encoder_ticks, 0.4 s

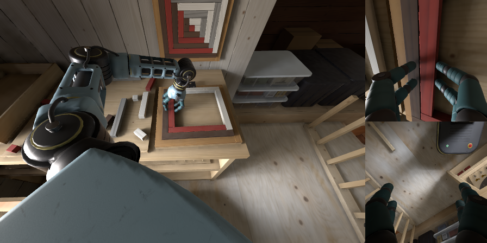R joints 117 98 -98 135 101 -105 -51, 309 -351 210, 0 0 -100, 0 100 0, 112, tips 19 -66 131, 19 66 131, -19 66 131, -19 -66 131. L joints 85 63 -100 99 -98 94 -11, 425 365 48, -22 24 -95, 63 -70 -33, 34, tips 18 25 131, 19 -25 131, -19 -25 131, -19 25 131. Torso joints 603. Base. Head 38 55. Camera 109 44 553, 45 35 -82, 61 -79 0
3376,3163,934,3584,3195,848,1464,112,19,-66,131,19,66,131,-19,66,131,-19,-66,131,3014,2761,908,3174,927,3122,1926,34,18,25,131,19,-25,131,-19,-25,131,-19,25,131,603,0,0,2048,2480,2674

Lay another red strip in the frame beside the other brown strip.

3376,3163,934,3584,3195,848,1465,112,19,-66,131,19,66,131,-19,66,131,-19,-66,131,3013,2768,908,3179,926,3122,1925,34,18,25,132,19,-25,130,-19,-25,131,-19,25,131,603,0,0,2048,2478,2674
